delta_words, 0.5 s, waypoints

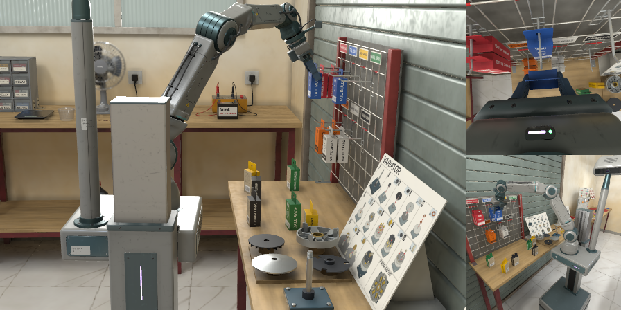R 277 231 2028, 50 86 3, 6 0 -100, 53. Base. Camera 674, 0 24 97, 100 -1 0

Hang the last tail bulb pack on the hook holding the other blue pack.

R right 10 down 4 away 2 tipaway 0 close 3 B500500500
